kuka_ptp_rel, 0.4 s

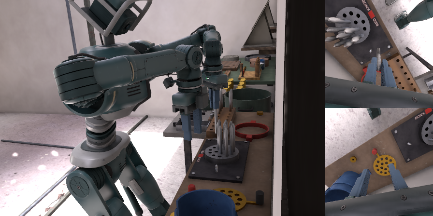R joints 121 59 -108 121 -73 89 -102, 374 -232 200, 1 0 -100, 30 95 0, 44. L joints 107 37 -98 118 -77 86 -56, 373 111 169, 0 1 -100, -70 71 1, 11. Torso joints 406. Base. Camera 585 -1039 540, -33 90 -30, 94 32 -8

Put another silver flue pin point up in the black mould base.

R: PTP_REL {A1 -0.09, A2 -0.02, A3 -0.06, A4 0.04, A5 -0.11, A6 -0.10, A7 0.05}
L: PTP_REL {A1 -1.30, A2 -16.99, A3 1.11, A4 -9.14, A5 0.50, A6 -2.02, A7 7.71}
L: GRIP(0.0)
SET_torso({t1 0.9})
